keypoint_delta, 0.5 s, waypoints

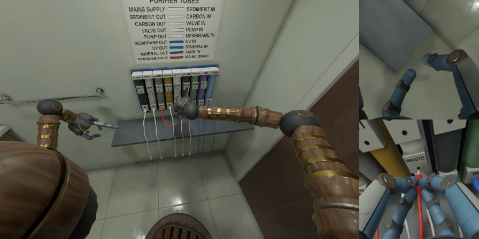R -3 512 710, -23 42 88, 56 79 -23, 8, tips 0 -14 178, 13 0 178, 0 14 178, -15 0 178. L -531 608 510, 21 94 28, 7 27 -96, 24, tips 0 22 179, 146 0 158, 0 -22 179, -146 0 157. Base. Head 15 44. Camera 1586, 0 70 72, 100 0 0

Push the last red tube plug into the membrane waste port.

R498500515503505499494492503t500517490i472499480m500472481r528501480 L500500500t500500500i500500500m500499500r501500500 B500500500 E499500
